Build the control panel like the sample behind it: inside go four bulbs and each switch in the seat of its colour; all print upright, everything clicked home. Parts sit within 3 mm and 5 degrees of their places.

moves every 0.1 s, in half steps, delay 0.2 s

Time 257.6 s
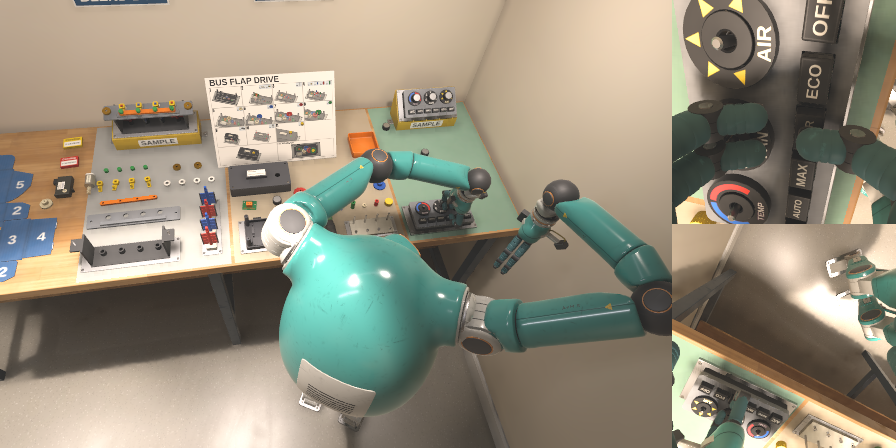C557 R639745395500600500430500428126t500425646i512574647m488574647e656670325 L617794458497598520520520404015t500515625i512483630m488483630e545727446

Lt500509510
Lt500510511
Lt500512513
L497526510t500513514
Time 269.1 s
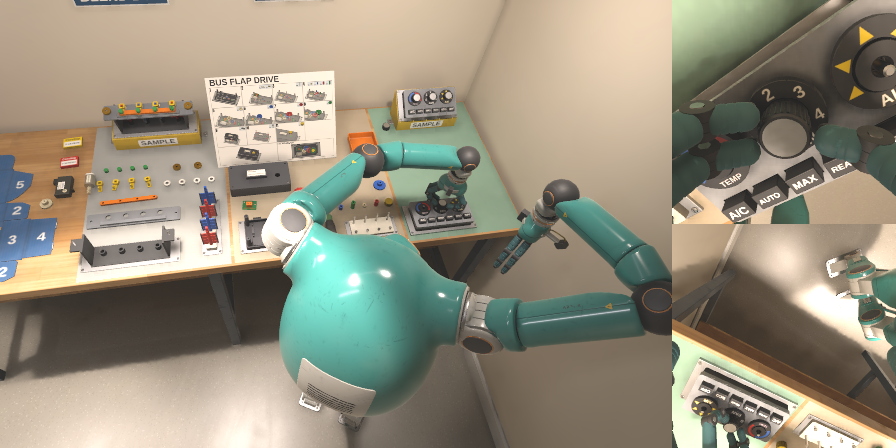C557 R639745396500600500430500428126t500425646i512574647m488574647e656671325 L612791465497600503590504456030t500526629i512478631m488479631e540728451

L500498500
L500486500
L496474502498500499500
L485480508497500497500
L474494512495500496500
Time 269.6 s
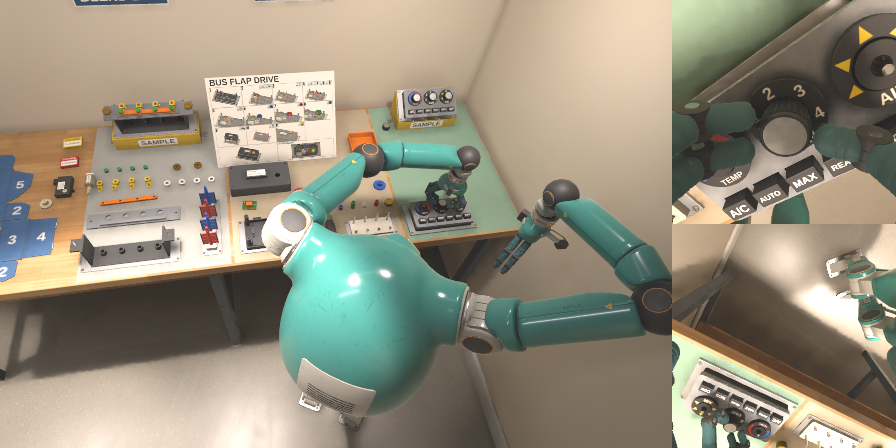C557 R639745396500600500430500428126t500425646i512574647m488574647e656671325 L612790465497600503590504456032t500525629i512477631m488476631e540728451

L474506512
L481510510497500497500
L490514505
L497518500
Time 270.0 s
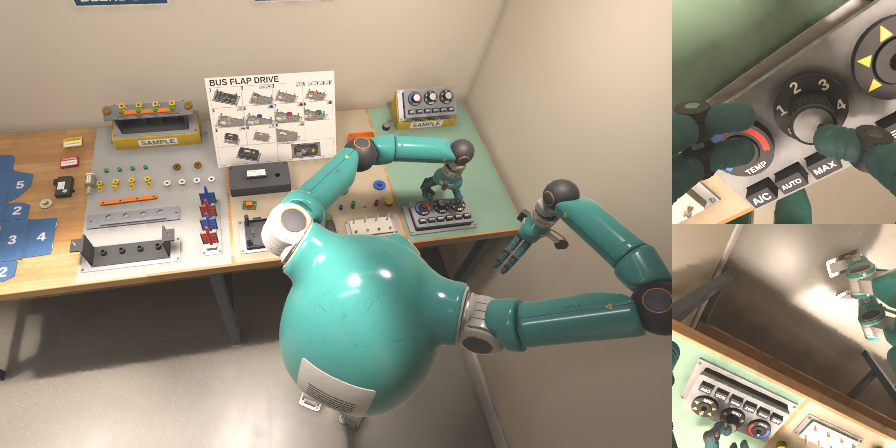C557 R639745396500600500430500428126t500425646i512574647m488574647e656671325 L607788467499600501590501456032t500525629i512477631m488476631e534727456

L500524500
L499530502t500501502
L496534502t500502504
L495538503t500503506
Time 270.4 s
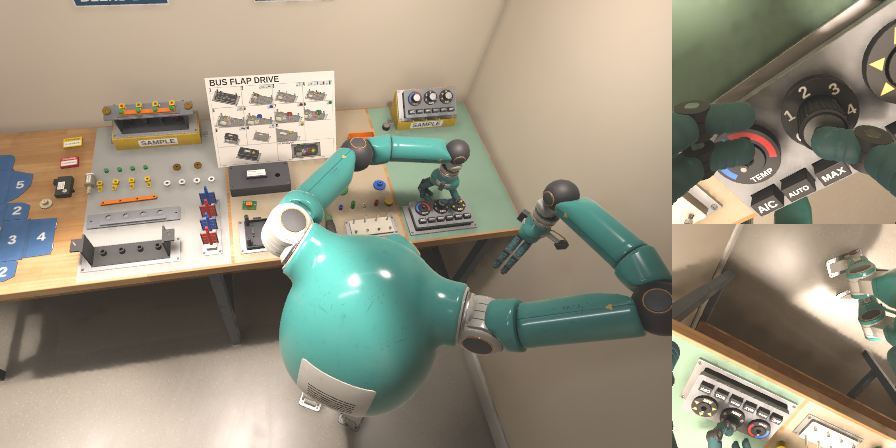C557 R639745395500600500430500428126t500425646i512574647m488574647e656671324 L607790468501600500590499456030t500523626i512477631m488476631e533728456

Lt500504508
L492534504t500505510
Lt500506511
Lt500507512
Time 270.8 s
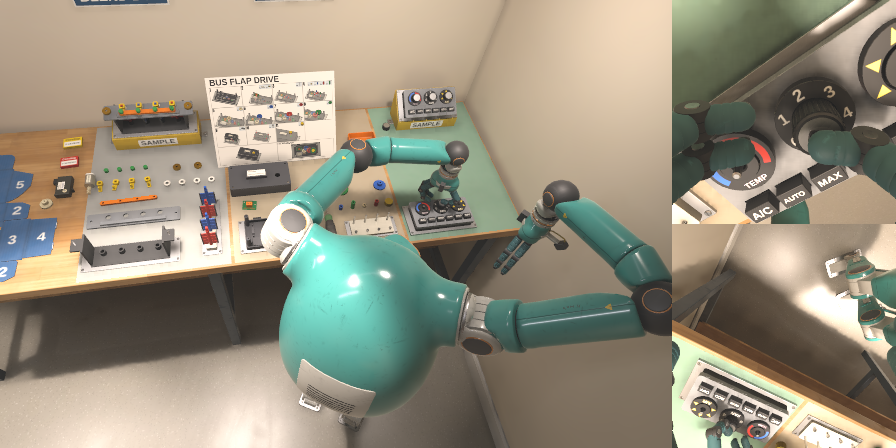C557 R639745395500600500430500428126t500425646i512574647m488574647e656670325 L607791467503600499590497456028t500521623i512477631m488476631e533729456

L490530505t500509512
L490512505t500510513
L488488505t500510513
L476464513t500510511
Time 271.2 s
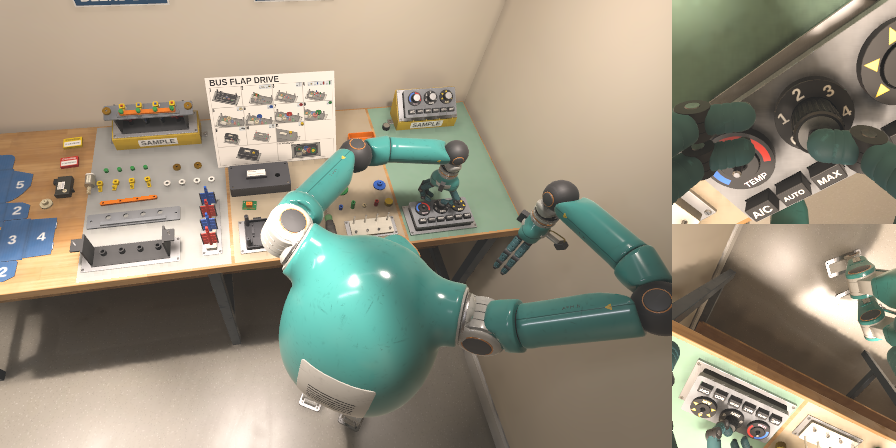C557 R639745395500600500430500428126t500425646i512574647m488574647e656671325 L607790467503600499590497456028t500522626i512477631m488476631e532729456

L459448523t500511506i500497499m500498499
L435452537t500502498i500497500
L410474547t500496493
L399494554t500494493m500499500
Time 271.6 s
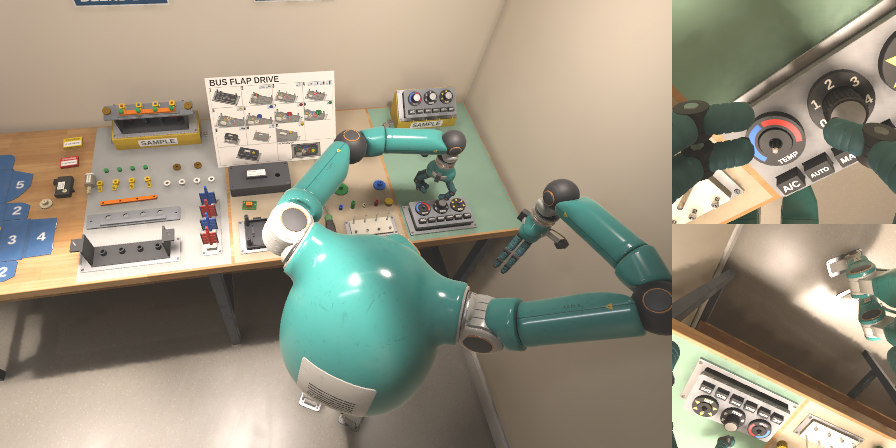C557 R639745396500600500430500428126t500425646i512574647m488574647e656671325 L601782471500600500590500456041t500533637i512475630m488475631e528725460

L400500557
L403504556499498502500
L401508555
L401510555
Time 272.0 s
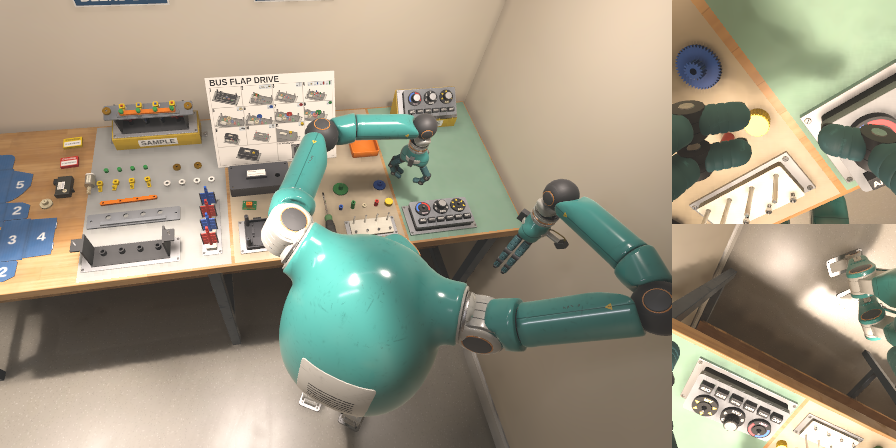C557 R639745396500600500430500428126t500425646i512574647m488574647e656671324 L579780483500600500590500456037t500527630i512474631m488474630e508723467

L401512555
L400512557
L401512555
L408510550500498500500
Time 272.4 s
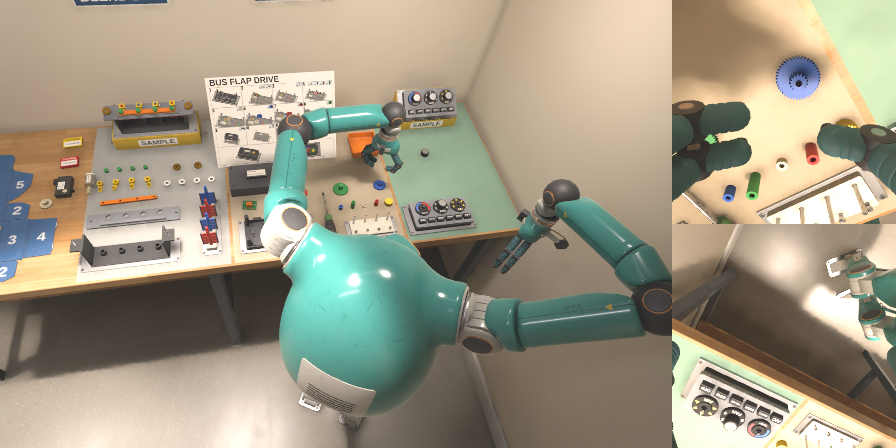C557 R639745396500600500430500428126t500425646i512574647m488574647e656671324 L557781495500600500590500457036t500527630i512474631m488474630e490723469

L417506545
L434504538
L453504528
L476504513
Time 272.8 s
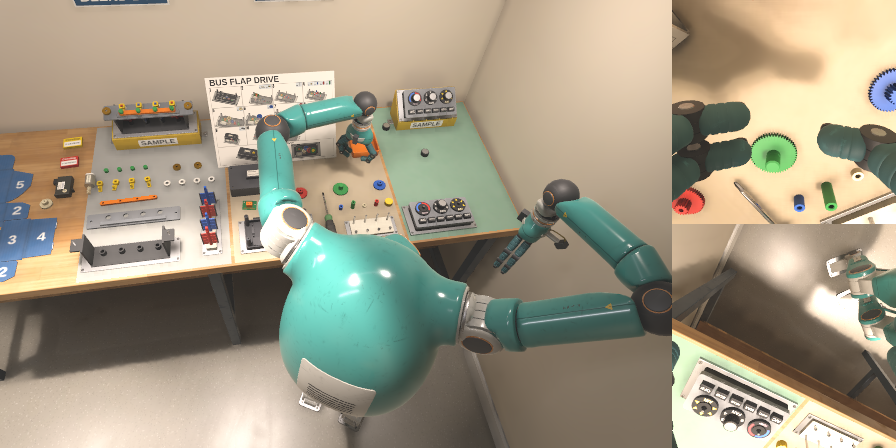C557 R639745396500600500430500428126t500425646i512574647m488574647e656671324 L538783506500600500590500457036t500527630i512474631m488474630e475723468

hold
L500500500
hold
B500500499
B502500493
B504500480
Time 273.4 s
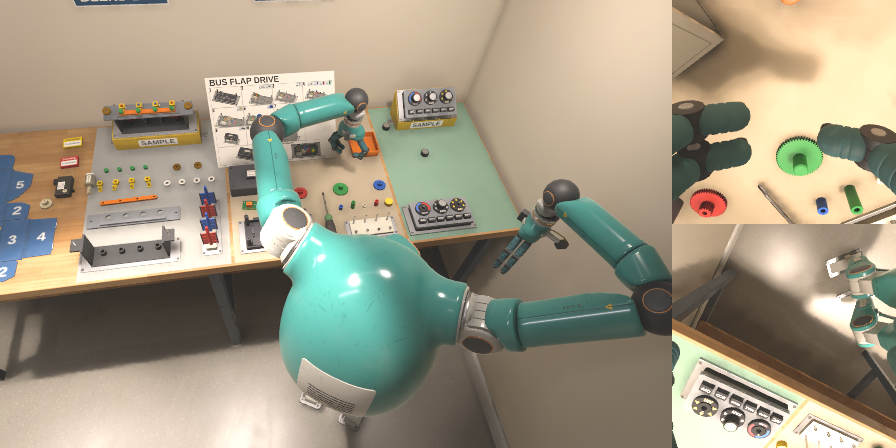C557 R639745396500600500430500428126t500425646i512574647m488574647e656671324 L533783508500600500590500457036t500527630i512474631m488474630e471723467

B507499466
B510498453
B512498442
B514498433
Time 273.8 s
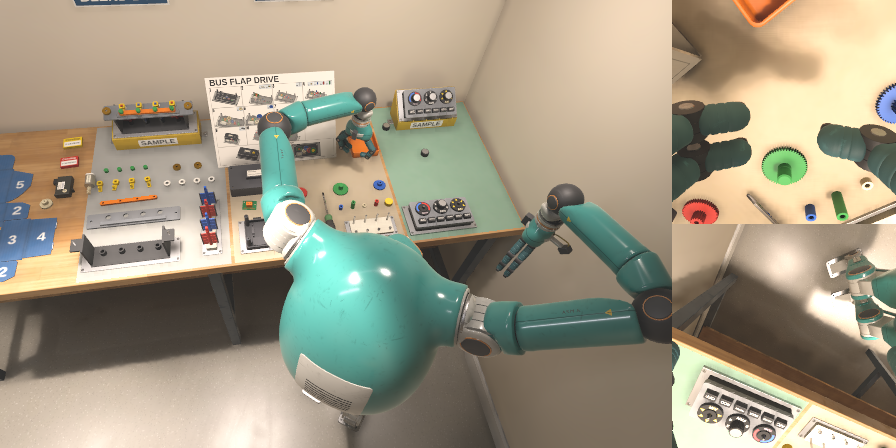C557 R642745391500600500427500432126t500425646i512574647m488574647e655671320 L542783510500600500588500452036t500527630i512474631m488474630e478723472

B515498428
B515498427
B515498427
B514498431
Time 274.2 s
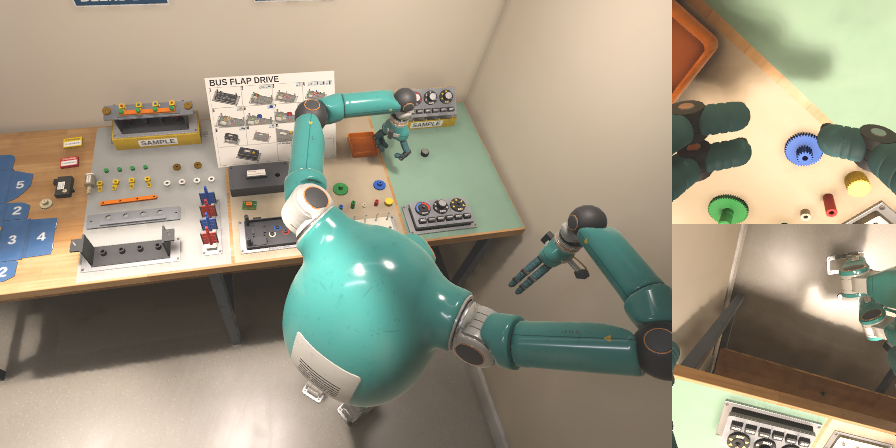C557 R650745377500600500415500448126t500425646i512574647m488574647e649671303 L575783512500600500577500436036t500527630i512474631m488474630e505723487

B513498437
B511498447
B509498458
B506499471
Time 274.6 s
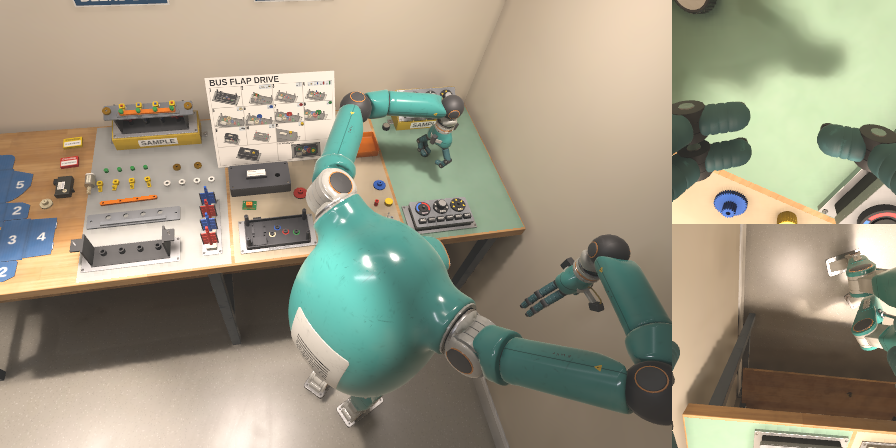C557 R655745359500600500406500466126t500425646i512574647m488574647e638671287 L610783507500600500562500422036t500527630i512474631m488474630e536723497

B503500485
hold
hold
hold
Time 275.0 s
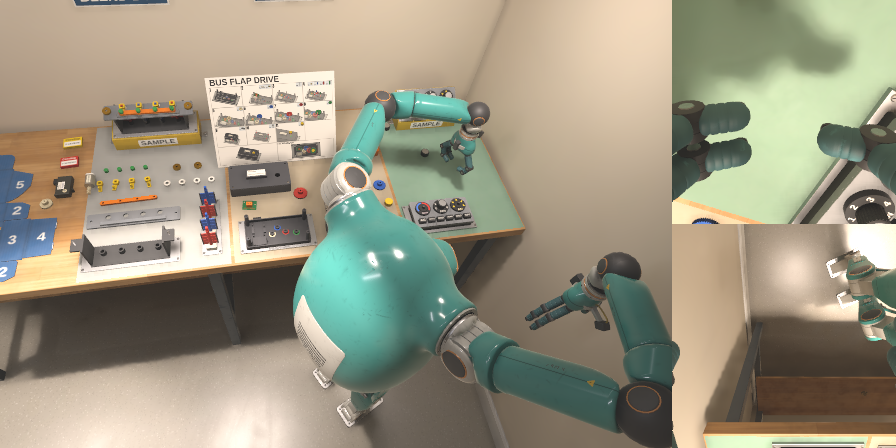C557 R656745350500600500403500476126t500425646i512574647m488574647e633671281 L625783502500600500554500416036t500527630i512474631m488474630e551723499

hold
L500500503
L491502516
L482504534
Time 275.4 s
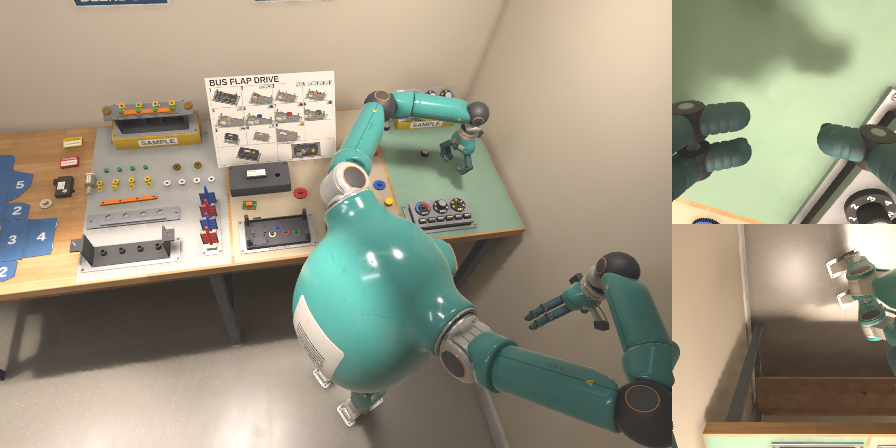C557 R655745351500600500403500475126t500425646i512574647m488574647e633671281 L625783502500600500555500416036t500527630i512474631m488474630e550723499

L473512550
L467520561
L462528573
L462532576
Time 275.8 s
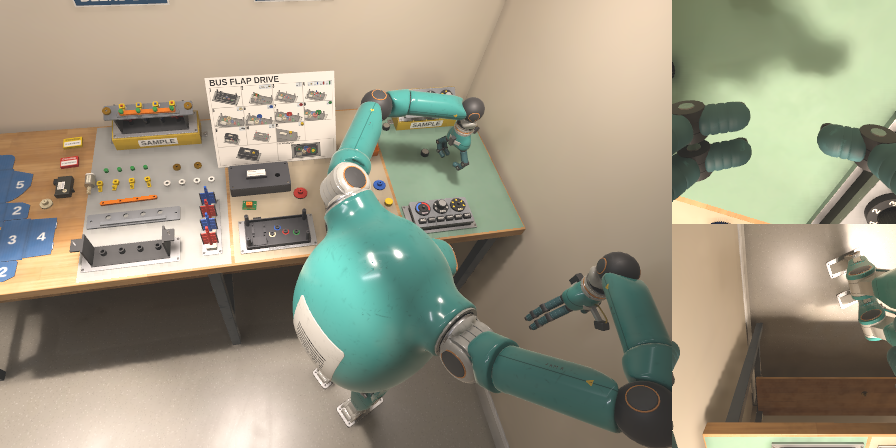C557 R655745351500600500403500475126t500425646i512574647m488574647e633671281 L621784509500600500555500416036t500527630i512474631m488474630e547723500

L462530573
L466524565500498500500
L473514550
L480506536500500500500
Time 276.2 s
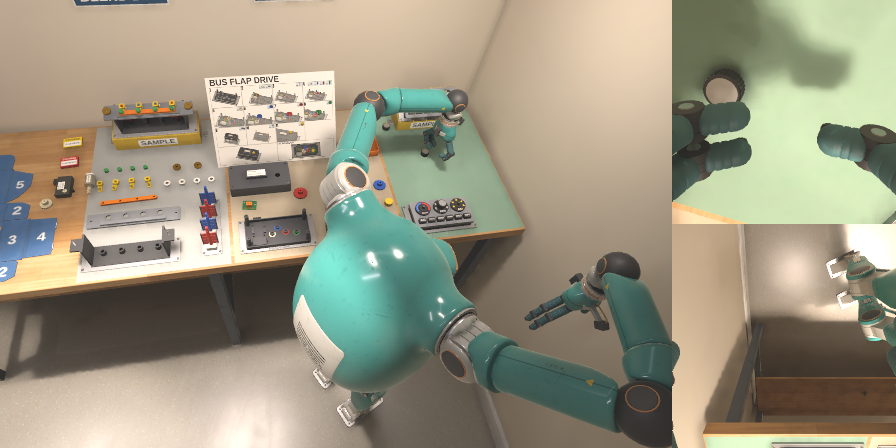C557 R655745351500600500403500475126t500425646i512574647m488574647e633671281 L613791524500600500555500416036t500527630i512474631m488474630e542726501

L489502519
L496502507
hold
hold
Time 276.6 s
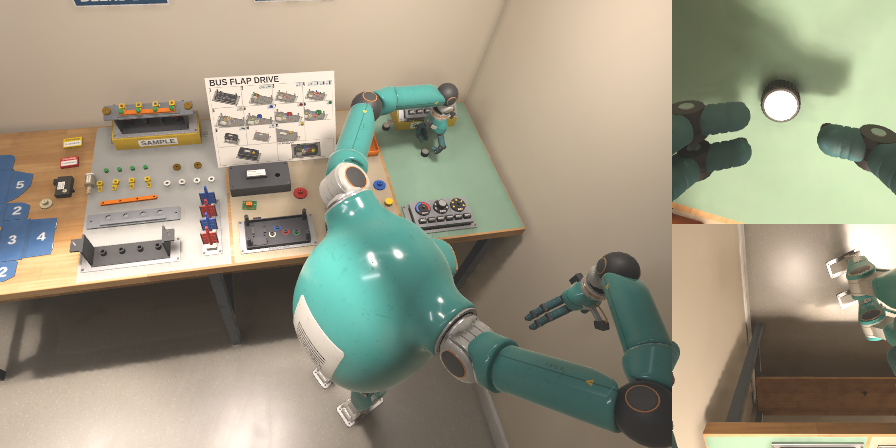C557 R655745351500600500403500475126t500425646i512574647m488574647e633671281 L609793533500600500555500417036t500527630i512474631m488474630e541727502

L500514500
L497528500
L497538500
L500538500
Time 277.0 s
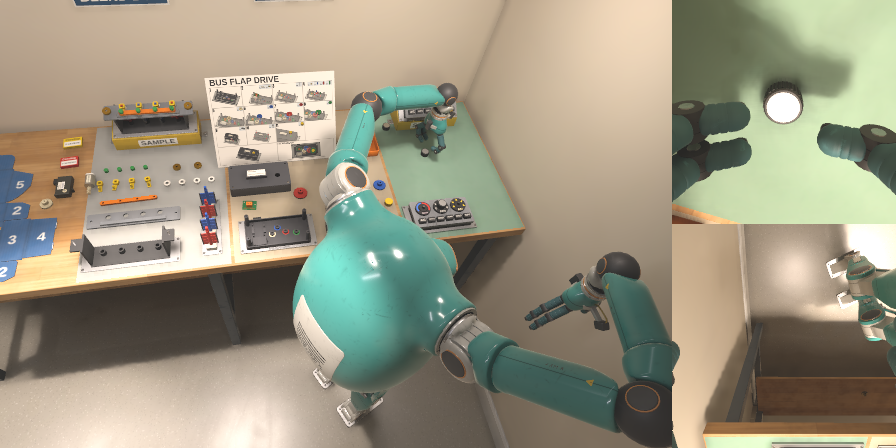C557 R655745351500600500403500475126t500425646i512574647m488574647e633671281 L608794533500600500555500417036t500527630i512474631m488474630e541727502

L500536500
L500526500
L500514500
hold
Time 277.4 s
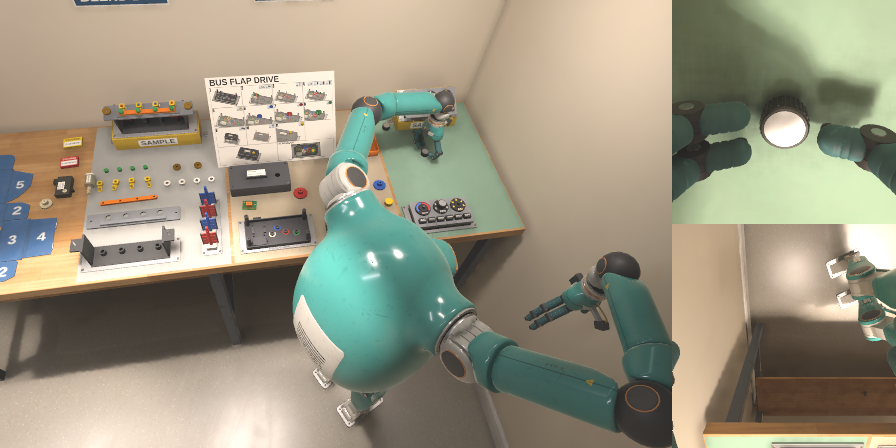C557 R655745351500600500403500475126t500425646i512574647m488574647e633671281 L608802533500600500555500417036t500527630i512474631m488474630e542731501

hold
Lt500497500i500504500m500504500
Lt500496500i500505500m500505500
Li500505500
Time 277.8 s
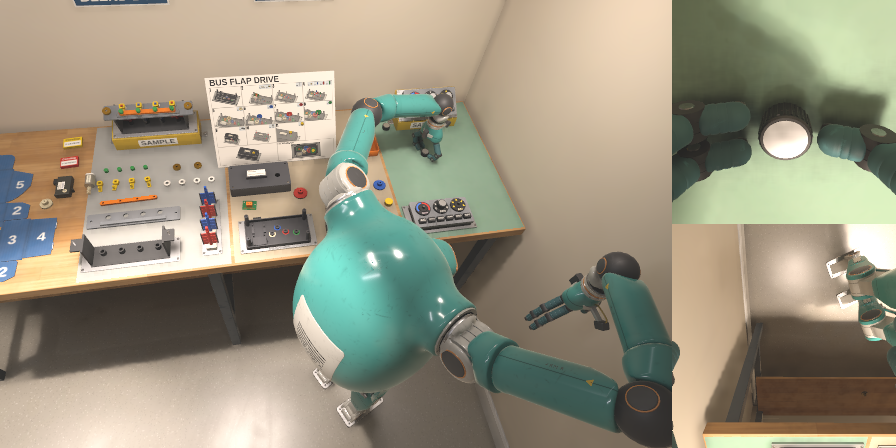C557 R655745351500600500403500475126t500425646i512574647m488574647e633671281 L608804533500600500555500417036t500527630i512474631m488474630e542732501

Lt500497500i500505500m500505500
Lt500497500i500505500m500505500
Lt500497500i500505500
Lt500496499i500505500m500505500
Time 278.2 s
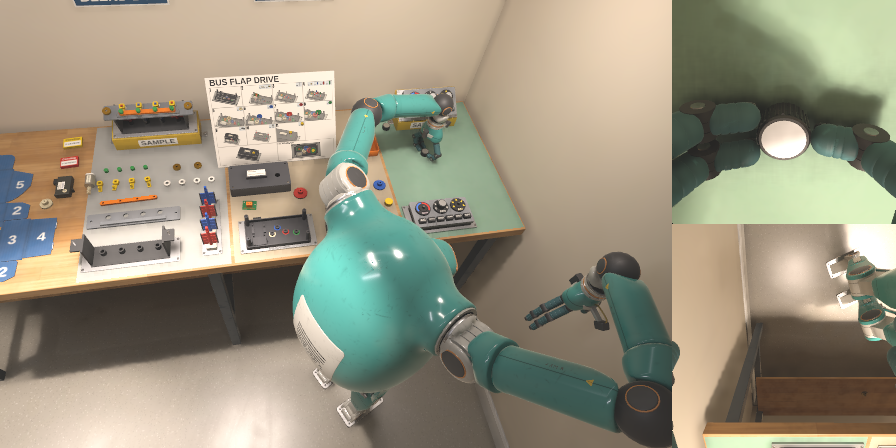C557 R655745351500600500403500475126t500425646i512574647m488574647e633671281 L608804533500600500555500417026t500523630i512480631m488480630e542732501

Lt500500499i500501500m500501500
Lt500498498i500502499m500502499
Lt500495496i500504497m500504497
Lt500494497
Lt500493498i500506498m500506498
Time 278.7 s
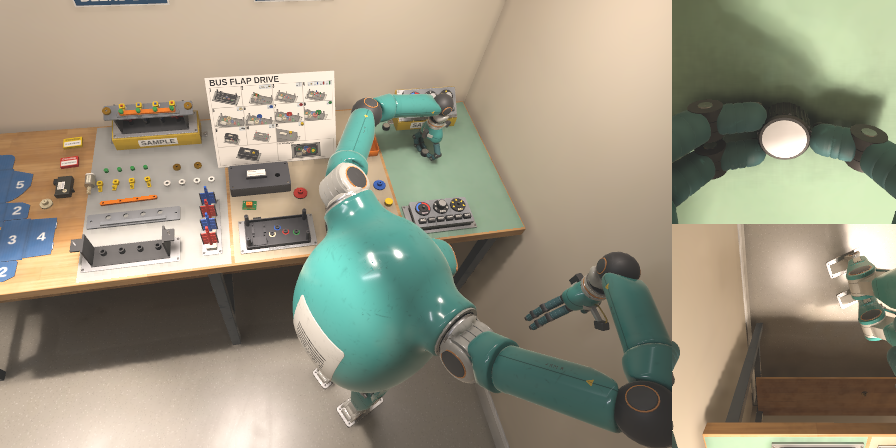C557 R655745351500600500403500475126t500425646i512574647m488574647e633671281 L608803533500600500555500417023t500522630i512483631m488483631e542732501

hold
Li500506497
hold
L500498500
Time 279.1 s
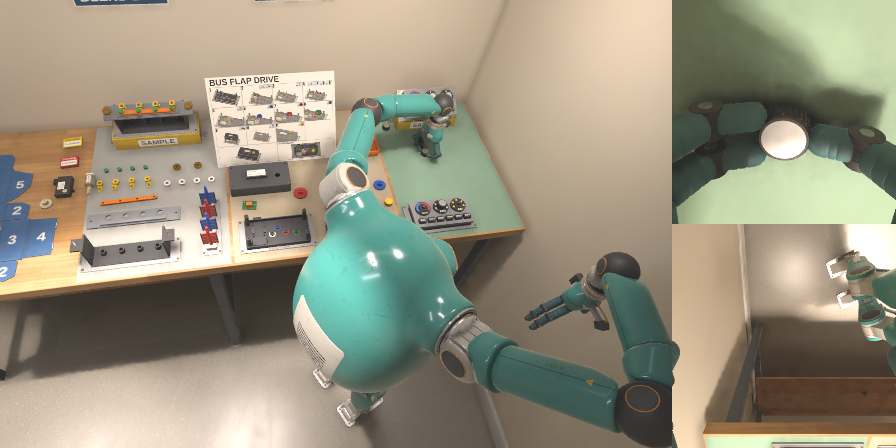C557 R655745351500600500403500475126t500425646i512574647m488574647e633671281 L608803533500600500555500417021t500521629i512483631m488483631e542732501

L500488500
L500474500
L501460496
L504452485
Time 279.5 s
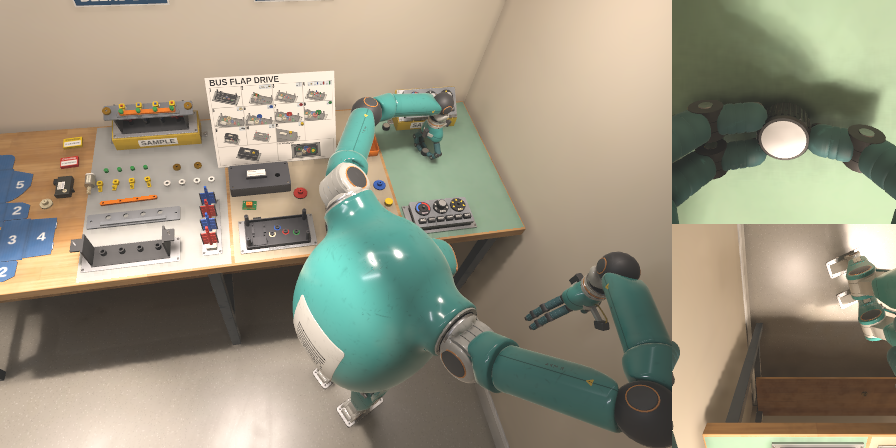C557 R656745351500600500403500475126t500425646i512574647m488574647e633671281 L608802533500600500555500417021t500521629i512483631m488483631e542731501

L512452461
L520460433502500501500
L524470416503500500500
L526478407
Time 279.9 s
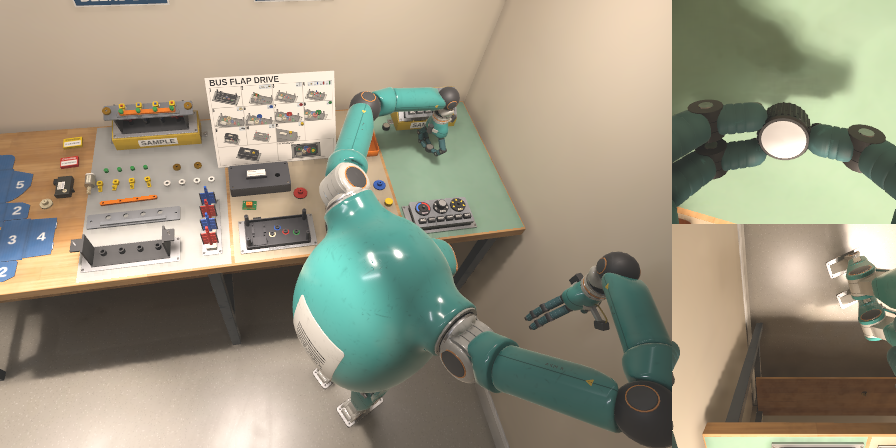C557 R655745351500600500403500475126t500425646i512574647m488574647e633671281 L610792527500600500555500417021t500521629i512483631m488483631e540727502

L529484404500500500500
L530488402
L527492403500500500500
L527494403
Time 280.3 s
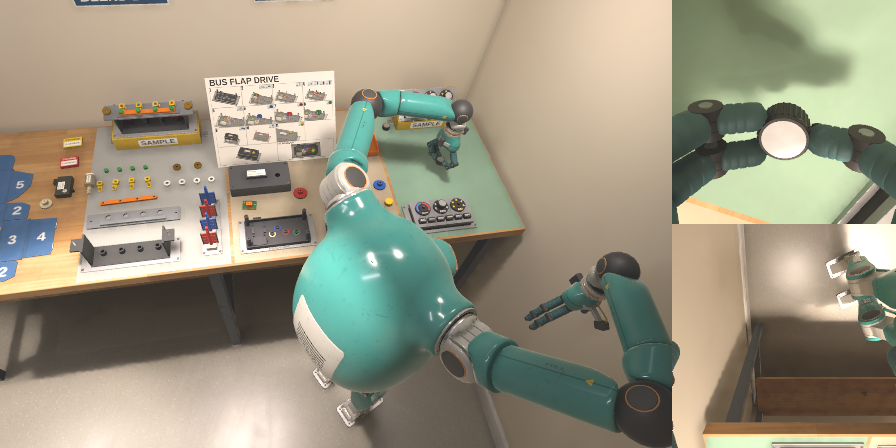C557 R655745351500600500403500475126t500425646i512574647m488574647e633671281 L616787507500600502555501417021t500521629i512483631m488483631e541724502

L530496402500500500500
L529498404502500501500
L525498411e545498483
L523498423500500500500
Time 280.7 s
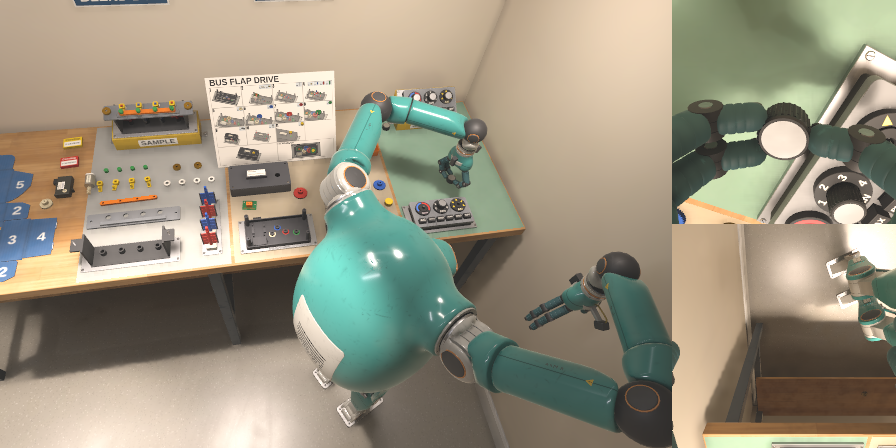C557 R655745351500600500403500475126t500425646i512574647m488574647e633671281 L622786486500600502555502417021t500521629i512483631m488483631e548725500

L518498439
L512500455500500500500
L508500475
Lt500495498i500507496m500506496
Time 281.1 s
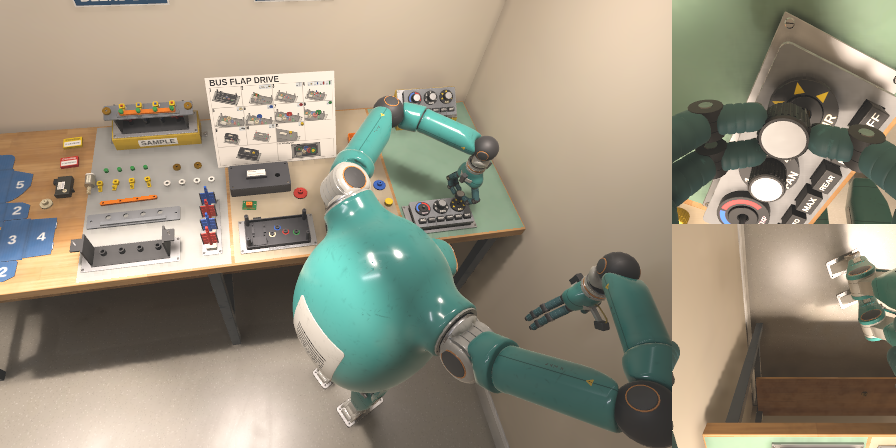C557 R655745351500600500403500475126t500425646i512574647m488574647e633671281 L627786470500600503555503417021t500521629i512483631m488483631e557725497

hold
hold
hold
L500508500502500501500
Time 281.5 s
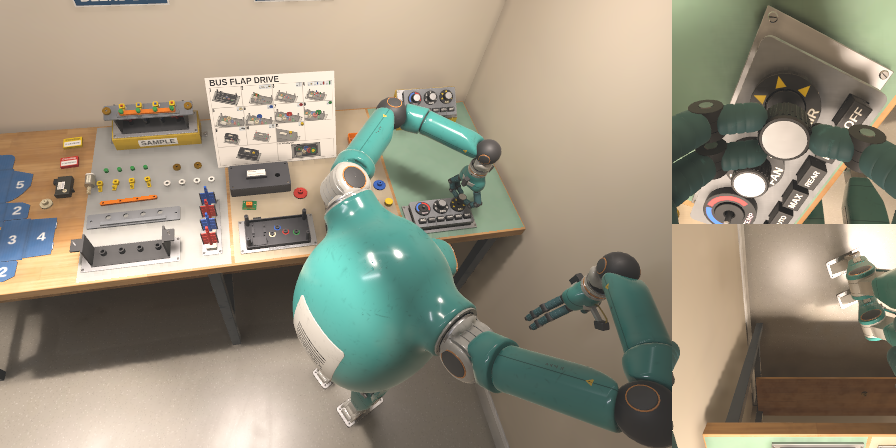C557 R655745351500600500403500475126t500425646i512574647m488574647e633671281 L627786468500600503555503417021t500521629i512483631m488483630e559725496

L500518500
L500518500
L499512502
L500508500
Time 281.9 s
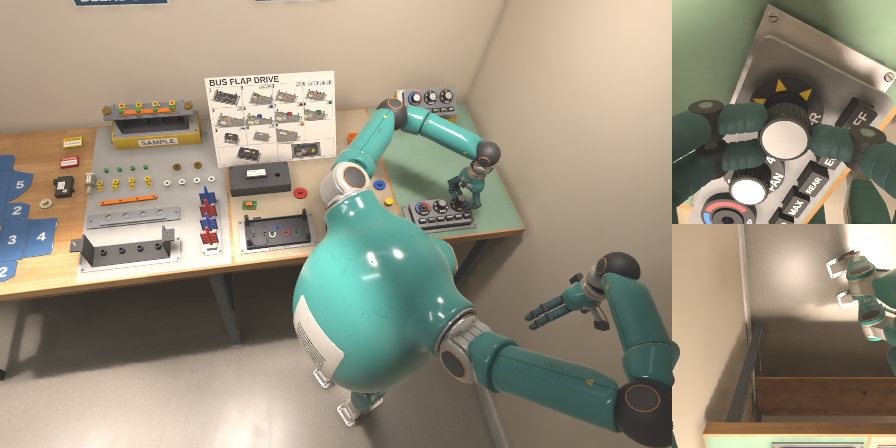C557 R655745351500600500403500475126t500425646i512574647m488574647e633671281 L627788468499600504555504417021t500521629i512483631m488483630e559726495

L500508500
L500506500
Lt500495499i500506497m500505498
Lt500496500i500505498
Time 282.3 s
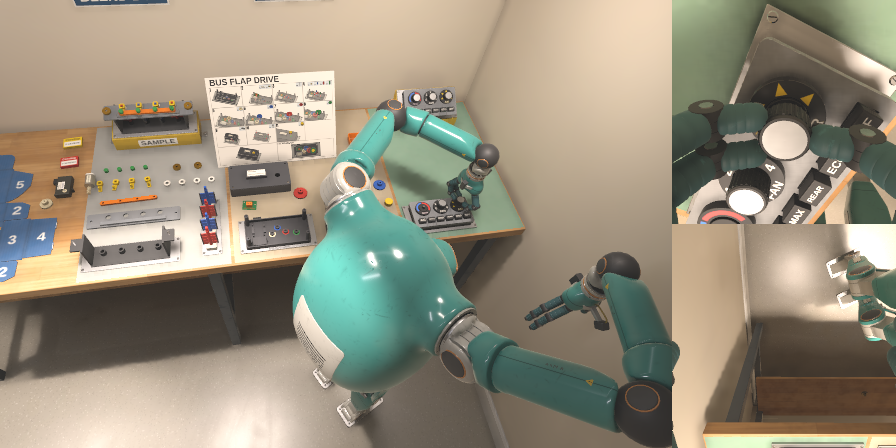C557 R655745351500600500403500475126t500425646i512574647m488574647e633671281 L627790468499600504555504417021t500521629i512483631m488483630e559727495

hold
Lt500496499
L500502500t500495498m500504498
L500506500t500496498i500503498m500503498
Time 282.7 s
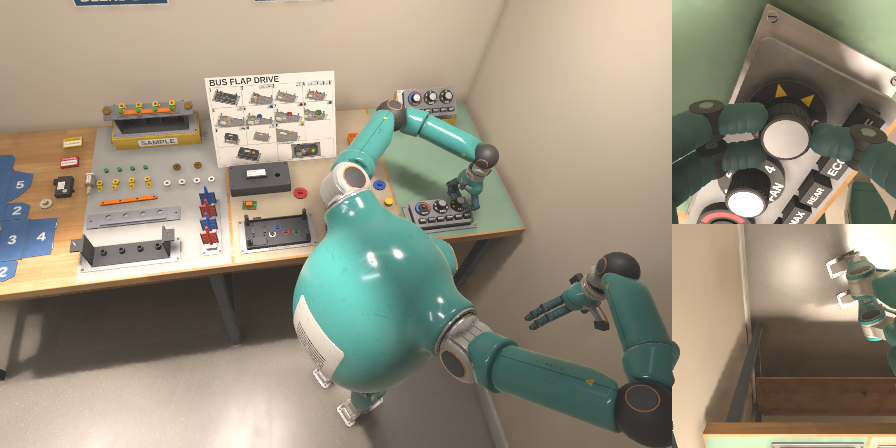C557 R655745351500600500403500475126t500425646i512574647m488574647e633671281 L627791468499600504555504417022t500522630i512483631m488483630e559727495

Lt500499500i500501500m500501500
Lt500501500i500499500m500499500
Lt500503500i500498500m500498500
Lt500504500i500496500m500496500
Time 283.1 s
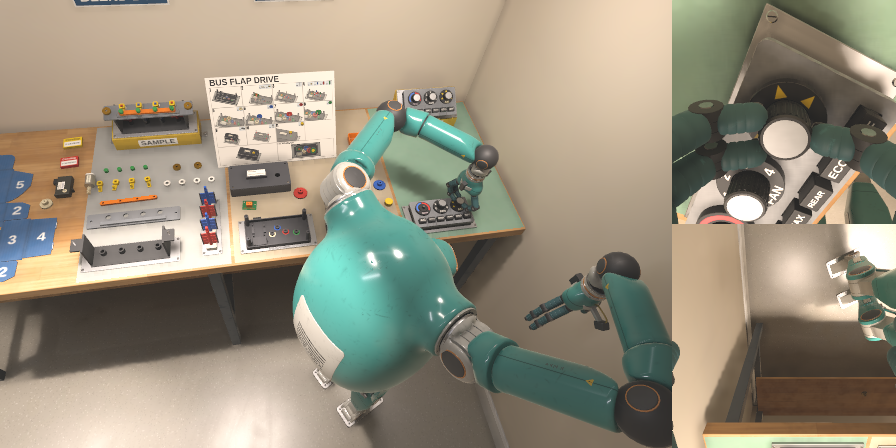C557 R655745351500600500403500475126t500425646i512574647m488574647e633671281 L627791468499600504555504417023t500522630i512483631m488483630e559728495

Lt500504500i500496500m500496500
Lt500501500i500495500m500496500
Lm500497500
Lt500498499
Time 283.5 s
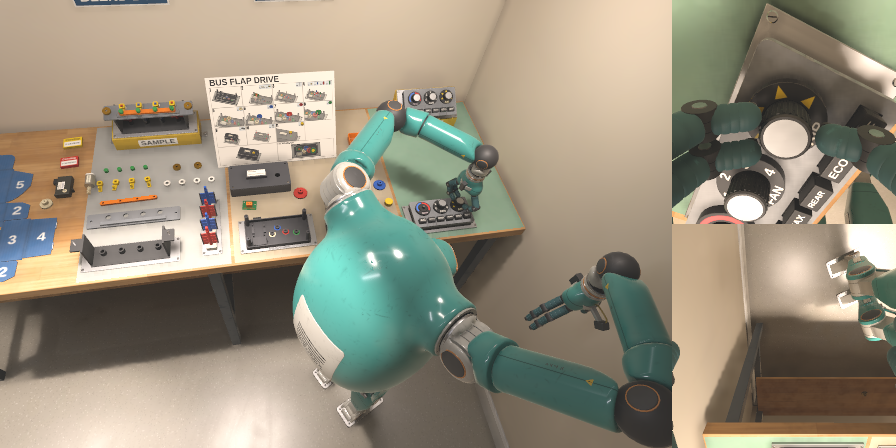C557 R655745351500600500403500475126t500425646i512574647m488574647e633671281 L627791468499600504555504417030t500527630i512479631m488479630e559728495

hold
L500498500m500499500
L500486500
L500474503
L491478514498500499500
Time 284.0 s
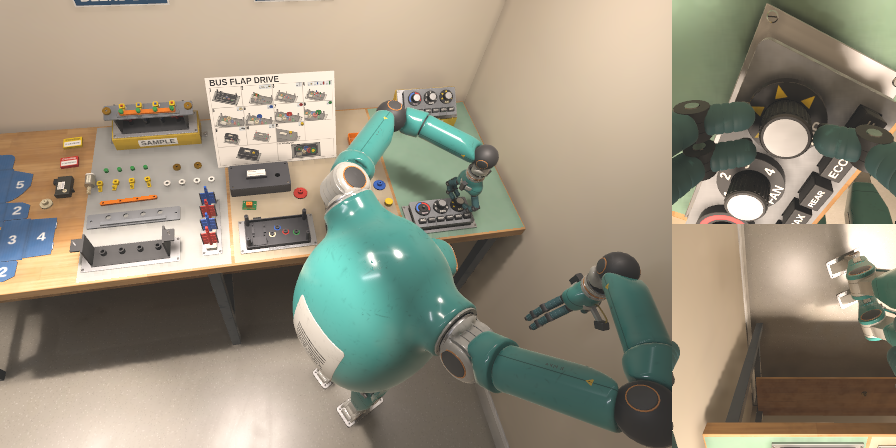C557 R655745351500600500403500475126t500425646i512574647m488574647e633671281 L627791468499600504555504417031t500525629i512476631m488477630e559728495

L483492523496500499500
L482504524496500499500
L487510518496500499500
L494514510
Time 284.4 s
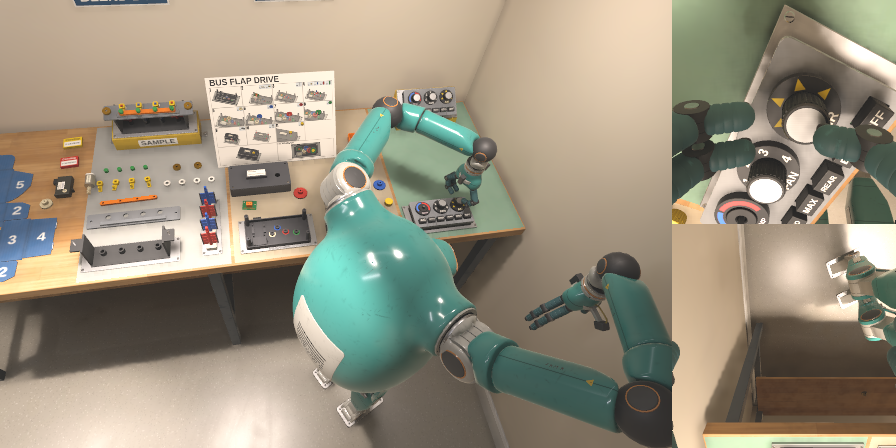C557 R655745351500600500403500475126t500425646i512574647m488574647e633671281 L625788471500600502555502417032t500525629i512476631m488477630e556726497

L499518504
L500522500
L499528502
L497532503t500502504
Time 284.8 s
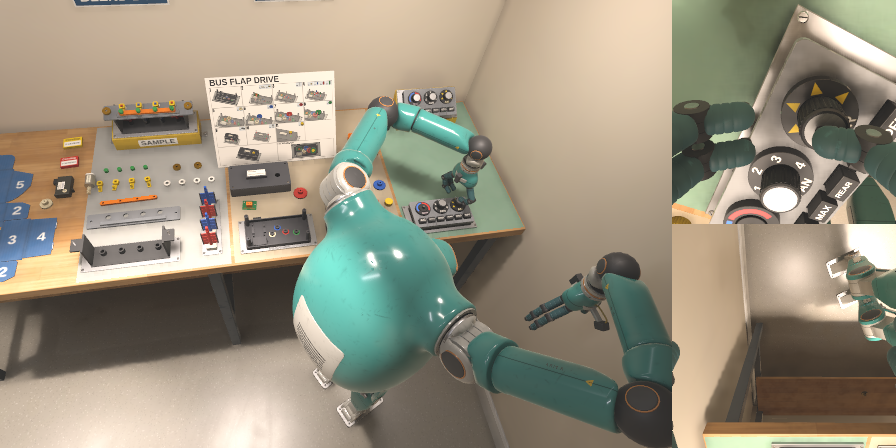C557 R655745350500600500403500475126t500425646i512574647m488574647e633671281 L624789473501600500555499416030t500524627i512476631m488477630e553727498

L496536505
Lt500504507
L495532509t500505508
Lt500506509
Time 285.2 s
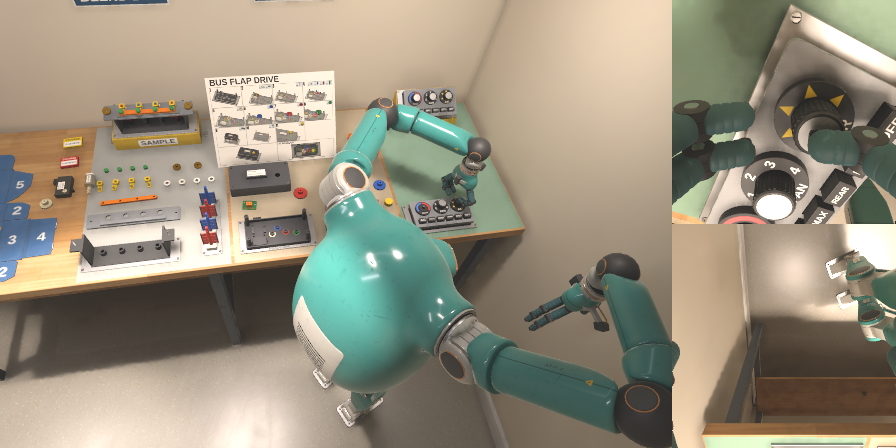C557 R655745350500600500403500475126t500425646i512574647m488574647e632670281 L625791472503600499555498416028t500521623i512476631m488477630e553728498

Lt500507510
L495528509t500508511
L495510509t500509512
L495492509503496505500t500510513
L498480506505486504500t500510511
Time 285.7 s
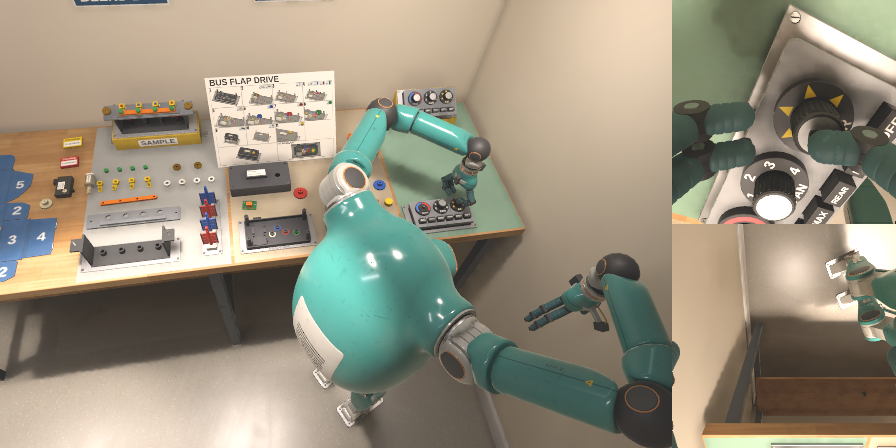C557 R655745350500600500403500475126t500425646i512574647m488574647e633670282 L625791472503600499555497416028t500521624i512476631m488477630e553728498

L500470500503476503500t500501504i500505499m500504500
L499468489503464503500t500493497i500505500m500505500
L496470481502452501500t500494494i500505500m500505500
L492480472502442501500t500495495i500501500m500501500
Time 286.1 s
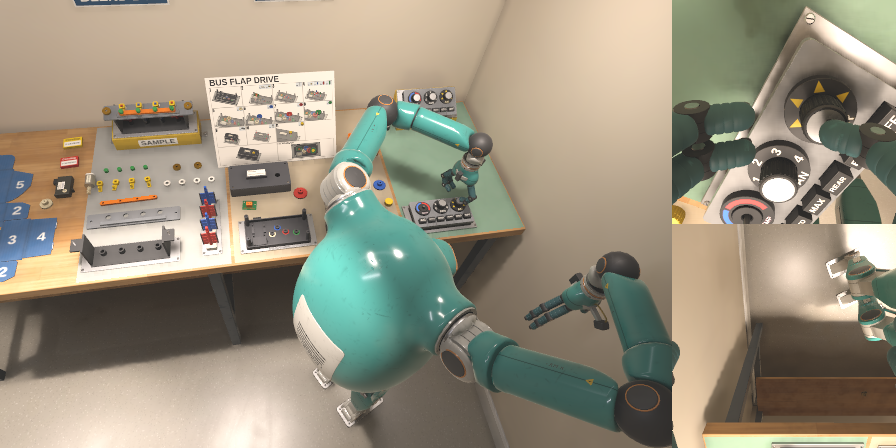C557 R656745351500600500403500475126t500425646i512574647m488574647e633671281 L624786473501600500562499422035t500529636i512477631m488477630e553725498

L490488468502436501500t500498497i500501499m500501499
L490496465500432500500t500499499i500501500m500501500
L490500463500426500500i500502500
L490504463500422500500t500498499i500504499m500503499e508498496
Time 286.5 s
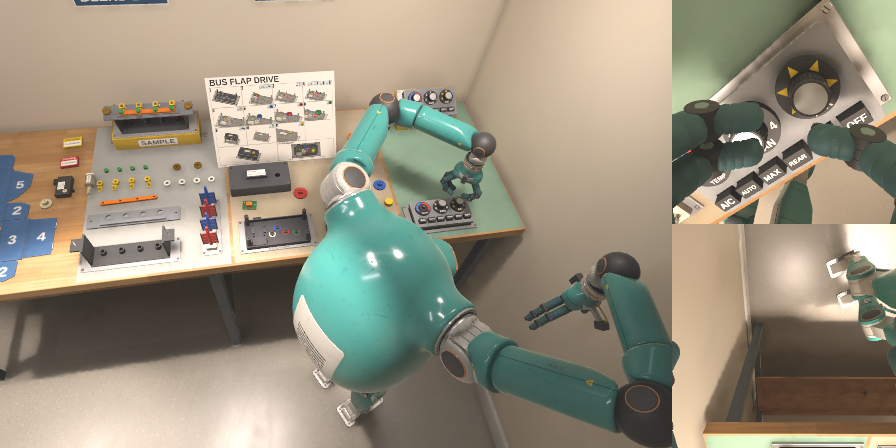C557 R655745351500600500403500475126t500425646i512574647m488574647e633671281 L622781468500600501589500453023t500521629i512481631m488481630e554723498

L490506465500422500500t500499500i500501500m500501500e508498496
L490510468499420502500t500496499i500502499m500502499
L490514471499418502500t500499501i500499501m500499501
L492514475500420500500
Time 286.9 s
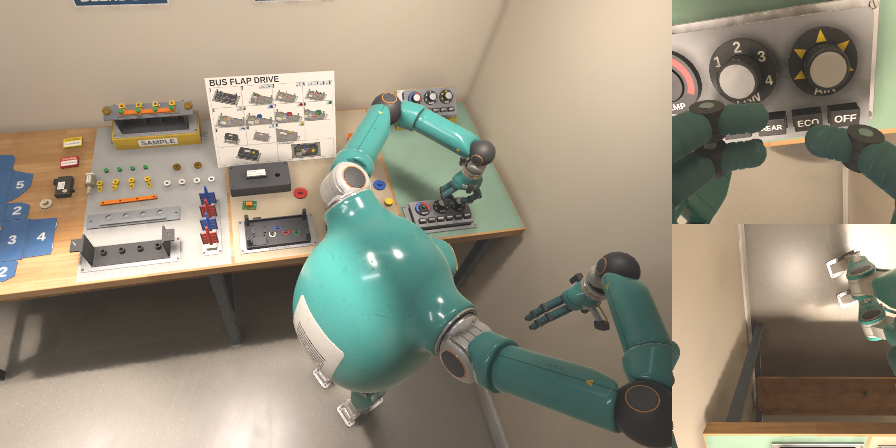C557 R655745351500600500403500475126t500425646i512574647m488574647e633671281 L620781460500600501600500508020t500520629i512484630m488483630e556723497

L494514476500422500500m500499501
L494516479500426500500i500499500
L496516483500430500500
L496514486500436500500
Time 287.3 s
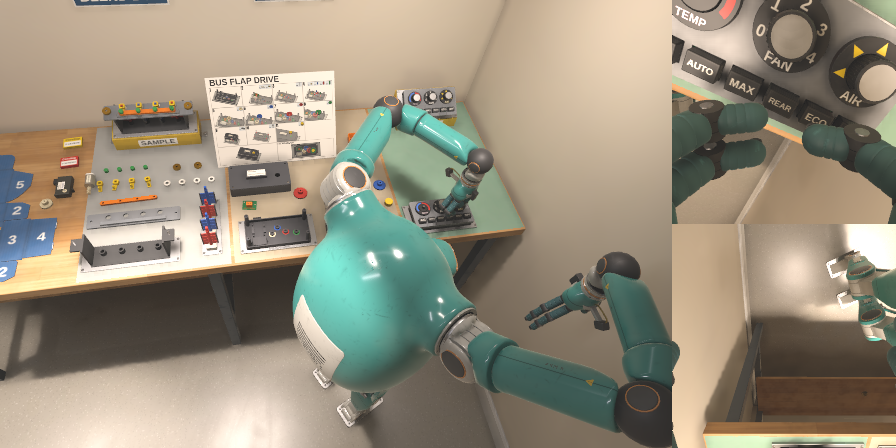C557 R655745351500600500403500475126t500425646i512574647m488574647e633671281 L619784454500600500578500562019t500519630i512483631m488482631e557725496

L496512489500442500500
L496512492500450500500
L498510493500460500500
L498506496500478500500
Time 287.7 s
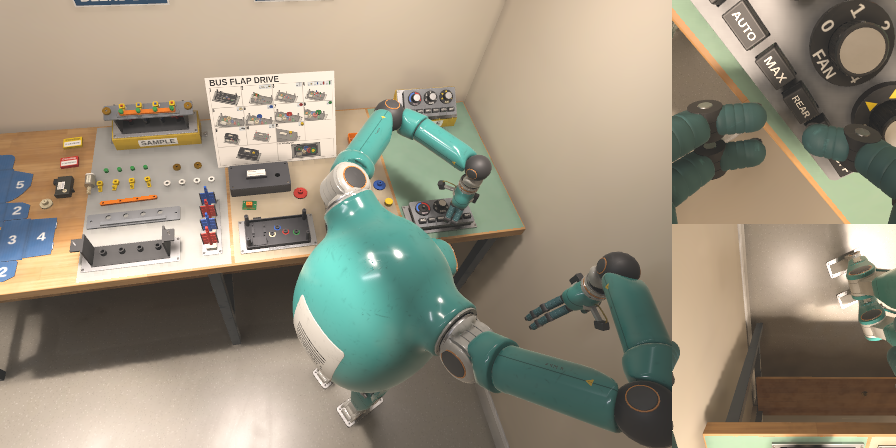C557 R655745351500600500403500475126t500425646i512574647m488574647e633671281 L618787451500600500540500592020t500519630i512483631m488482631e558728496

hold
hold
L500516500498500499500
L501530498
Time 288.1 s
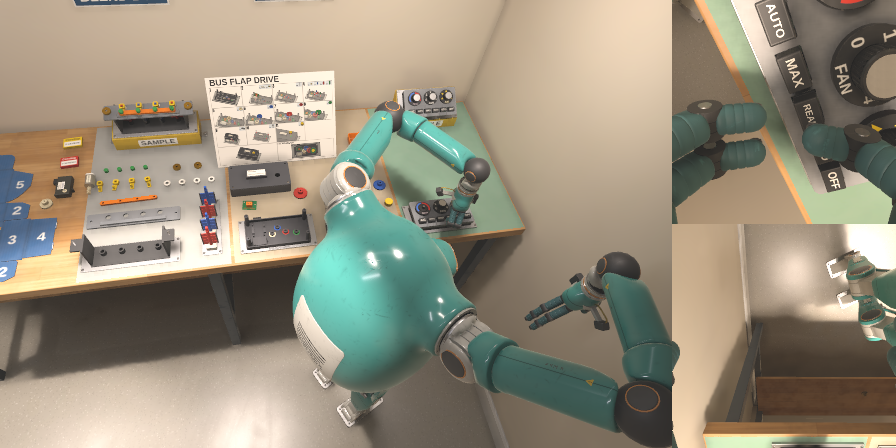C557 R655745351500600500403500475126t500425646i512574647m488574647e633671281 L617788450500600500522500598020t500519630i512483631m488482631e558729496

L500530497
L500524500
L500522500
L498526499
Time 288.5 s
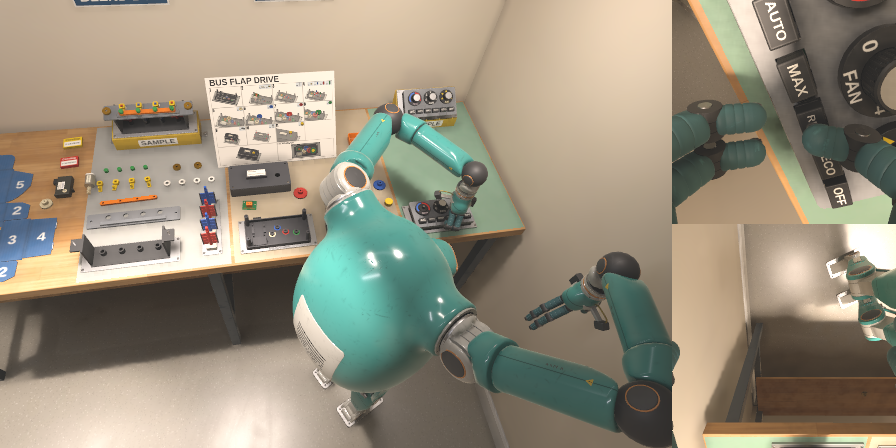C557 R655745351500600500403500475126t500425646i512574647m488574647e633671281 L617793450501600499522500598020t500519630i512483631m488482631e558731496

L497532497
L498536496
L498534493t500503507
L496530492t500503508
